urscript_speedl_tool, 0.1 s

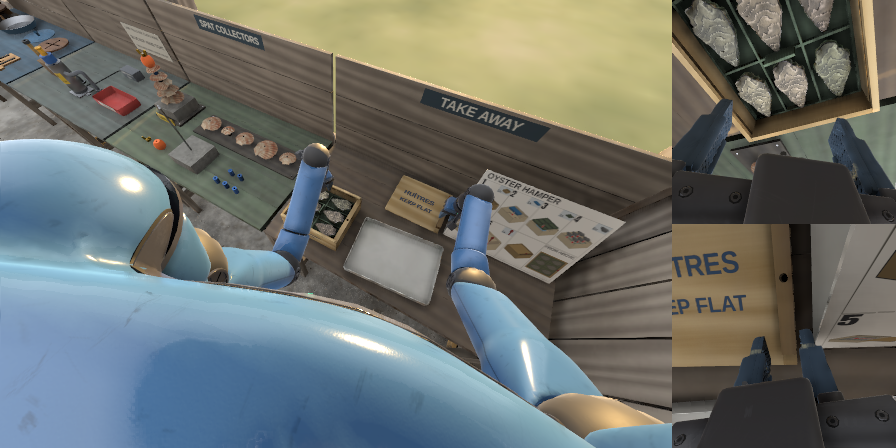R 447 791 447, 3 97 23, 91 7 -40, 30. L -75 687 494, -9 98 18, -88 0 -47, 94. Base. Camera 878, 0 89 46, 100 0 0

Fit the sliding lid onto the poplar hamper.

speedl(in_tool([-0.009, 0.002, 0.066, -0.17, 0.04, 0.12]), a=5) # right
rq_move(173) # right
speedl(in_tool([0.000, 0.000, 0.000, 0.00, 0.00, 0.00]), a=5) # left
rq_move(0) # left
set_base([0.000, 0.000, 0.00])
